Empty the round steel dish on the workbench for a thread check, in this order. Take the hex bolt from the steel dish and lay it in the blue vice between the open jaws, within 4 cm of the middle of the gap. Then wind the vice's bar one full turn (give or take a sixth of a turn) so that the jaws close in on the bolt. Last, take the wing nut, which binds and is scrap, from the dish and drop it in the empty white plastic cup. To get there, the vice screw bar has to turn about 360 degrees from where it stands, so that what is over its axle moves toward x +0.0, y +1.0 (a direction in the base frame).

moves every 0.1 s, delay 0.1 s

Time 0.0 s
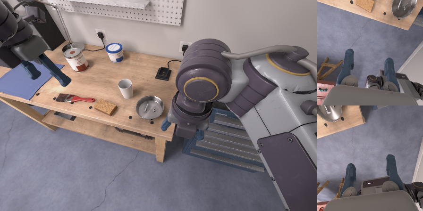C556 R518573281500600500597500474072e544535226 L439554306500600500596500474072e449528244

hold
B500503496
B499512484
B498524468
B498536452
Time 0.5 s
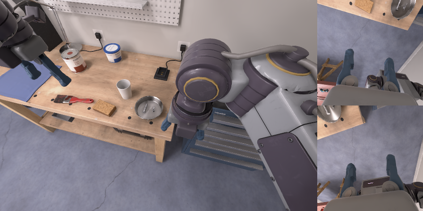C556 R518573281500600500596500474072e544535226 L439554306500600500596500474072e449528243

B498545440
B498552431
B498555427
B498554427
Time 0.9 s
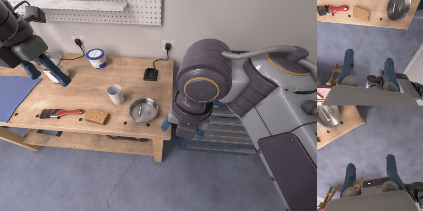C556 R518573281500600500596500474072e546535227 L439554306500600500596500474072e450528243

B498551431
B498545439
B498537450
B499526465
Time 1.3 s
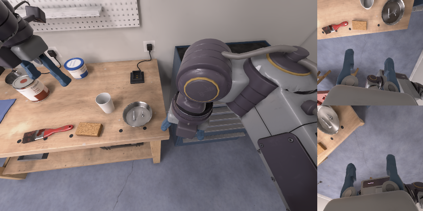C556 R517573281500600500596500474072e545535227 L439554306500600500596500474072e450529243

B499513482
hold
hold
hold
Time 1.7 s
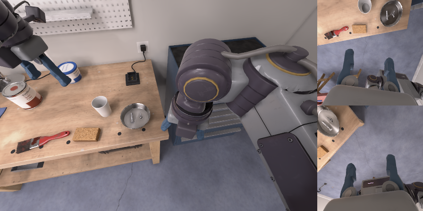C556 R518573281500600500596500474072e544535226 L439554306500600500596500474072e449528244

hold
hold
hold
Re498497495
Re495492488
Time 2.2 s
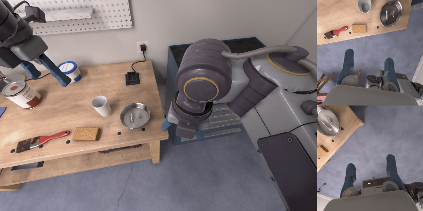C556 R518573281500600500596500474072e544535226 L439554306500600500596500474072e449528244

Re493489482
Re492488480
Re493489481
Re494491483
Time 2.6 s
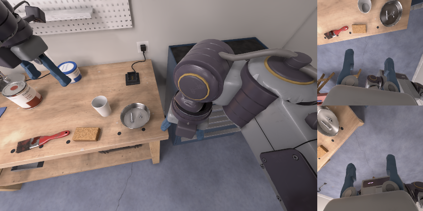C556 R517573281500600500596500474072e542532222 L439554306500600500596500474072e449528244

Re494493485
hold
Re494497491
hold
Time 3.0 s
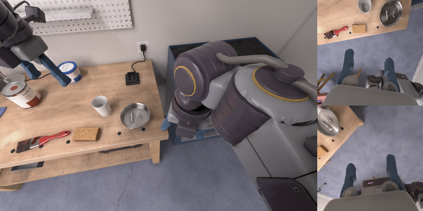C556 R518573281500600500596500474072e541530218 L439554306500600500596500474072e449528244

Re492500497
hold
R502501498e492502502 L502503501500502500496
R507506493 L507514506500506500500
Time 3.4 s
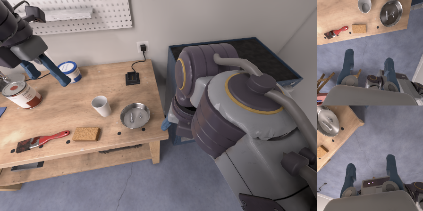C556 R518573281500600500596500474072e539530216 L439554306500600500596500474072e449528244

R514511488 L513526511500511500500
R521515482 L520539516500517500500
R526518479 L525548520500521500500
R529519477 L528554522500523500500
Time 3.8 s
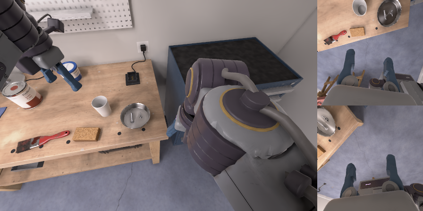C556 R522577278500600500596500474072e541528214 L443562309500600499593500462068e448529245

R529520477 L529556524501524500500
R529520476 L530558524501525499500
R529521476 L530558524501526499500
R529520476e529497484 L530558524501526499500
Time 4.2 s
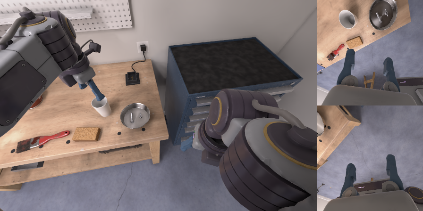C556 R531583271500600501596500474072e550525208 L451580317499600499580500440068e446531250

R529521477e531500486 L530559524501526499500
R529520477e534503489 L529559524501525499500
R529520477e537505491 L527561523501525499500
R529520476e539508492 L524562520501525499500
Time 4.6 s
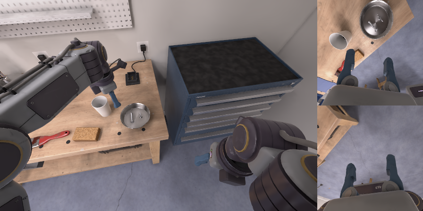C556 R540589263499600501596501474072e560525203 L461598324499600499560500420068e447537259

R529521476e541511493 L521563517501525499500
R529521476e541514494 L517561513501524499500
R530521476e542517495 L512556510501521499500
R530520477e542520495 L508548506501518500500
